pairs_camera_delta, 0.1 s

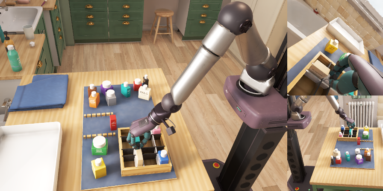R -20 204 986, -8 77 63, -97 7 -21, 8, tips 15 35 124, 24 56 125, 6 59 125, -10 43 56, -22 42 51. Base. Camera 872, 6 -78 -63

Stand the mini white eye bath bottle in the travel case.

position x=+0 y=+1 z=+0 rotation rx=+0.0 ry=+0.0 rz=-0.1 grip=+3 thumb thumb_x=+0 thumb_y=-2 thumb_z=+0 index index_x=+0 index_y=+3 index_z=+0 middle middle_x=+0 middle_y=+3 middle_z=+0 ring ring_x=+0 ring_y=+0 ring_z=+0 little little_x=+0 little_y=+0 little_z=+0 | base forward=+0 left=+0 turn_left=+0.0
